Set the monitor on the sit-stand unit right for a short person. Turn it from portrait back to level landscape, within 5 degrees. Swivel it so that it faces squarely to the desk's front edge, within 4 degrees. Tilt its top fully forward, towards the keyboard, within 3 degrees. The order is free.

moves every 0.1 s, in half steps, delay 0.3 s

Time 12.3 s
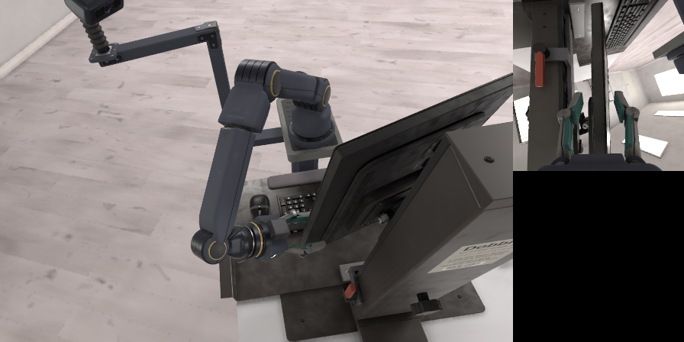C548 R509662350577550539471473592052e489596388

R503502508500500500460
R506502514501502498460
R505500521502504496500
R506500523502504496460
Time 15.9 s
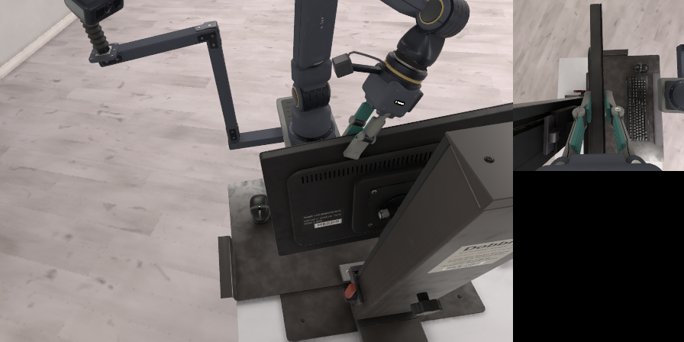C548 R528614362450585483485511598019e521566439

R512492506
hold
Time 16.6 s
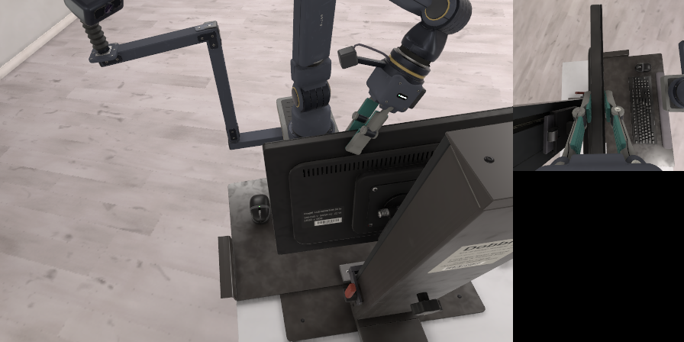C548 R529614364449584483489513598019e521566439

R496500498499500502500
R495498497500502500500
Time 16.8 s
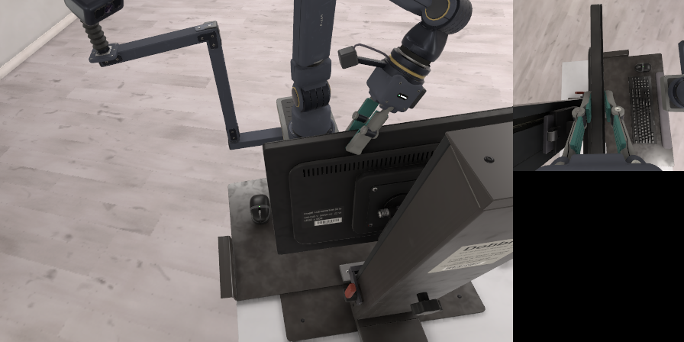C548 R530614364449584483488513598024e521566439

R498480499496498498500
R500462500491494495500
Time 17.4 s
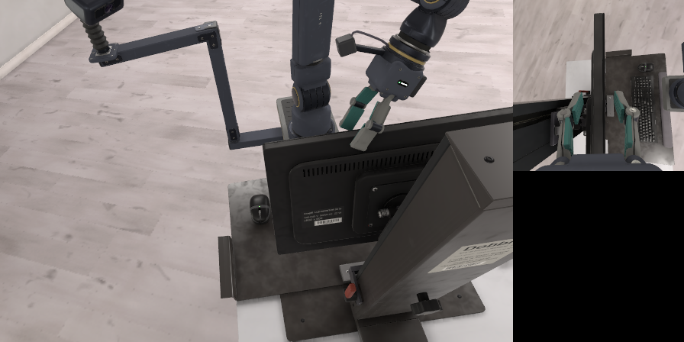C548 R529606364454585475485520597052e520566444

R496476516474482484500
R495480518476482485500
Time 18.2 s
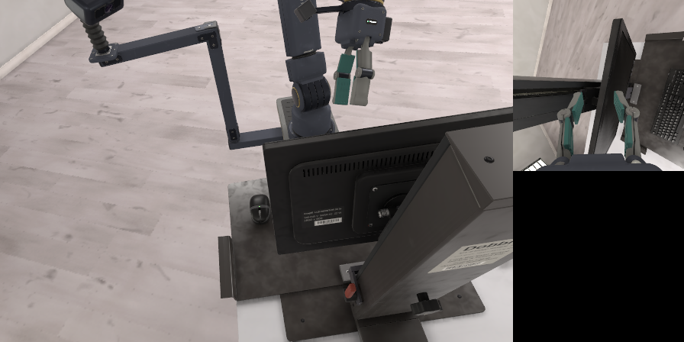C548 R527596372486574435470560574052e507573476

R490496524478484486500
R492498520481486488500
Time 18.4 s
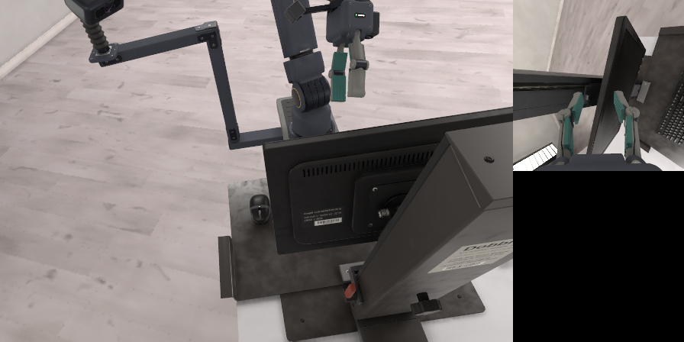C548 R526595375495568427469568566052e502578483

R494500512489492494500
hold
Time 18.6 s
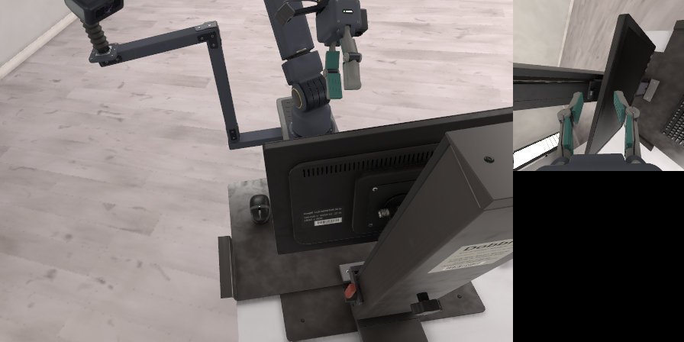C548 R524595377504561421469576557052e497583489

R500500500500500500500
hold
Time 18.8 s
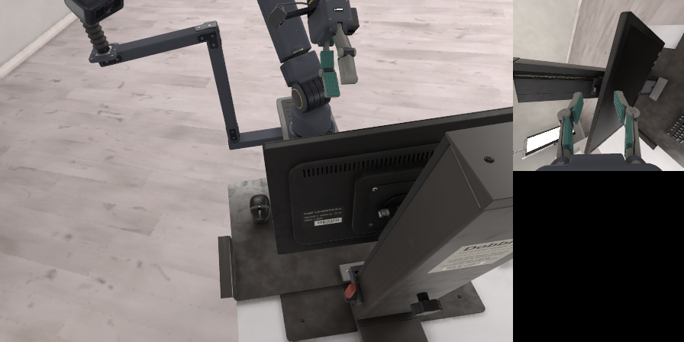C548 R524594379508557418469579553052e493586491

hold
hold
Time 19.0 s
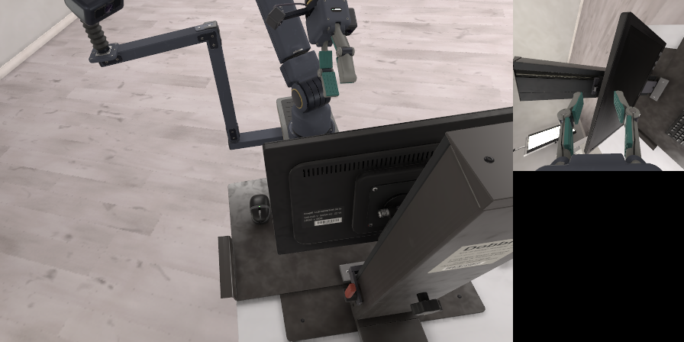C548 R524594379508557418469579552052e493586491

hold
hold
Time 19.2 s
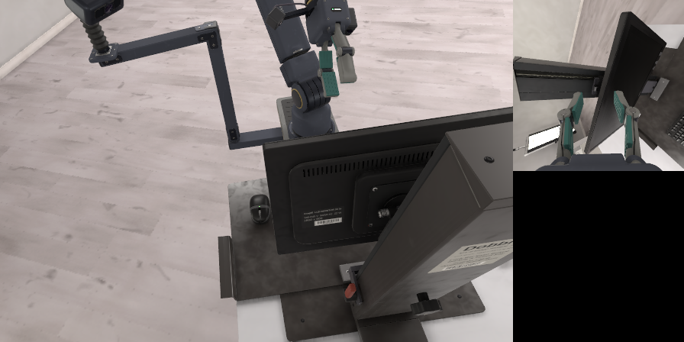C548 R524594379508557418469579552052e493586491

hold
hold
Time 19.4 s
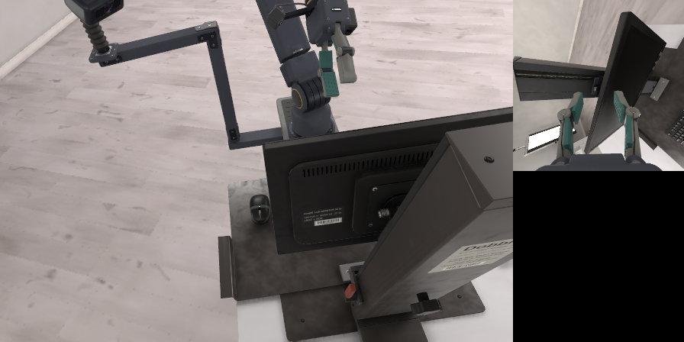C548 R524594379508557418469579552052e493586491

hold
hold
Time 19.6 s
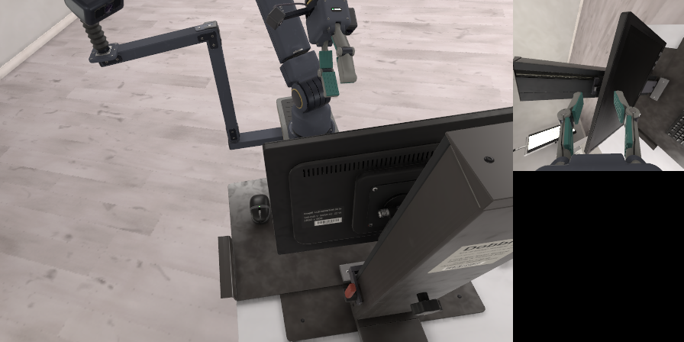C548 R524594379508557418469579553052e493586491

done
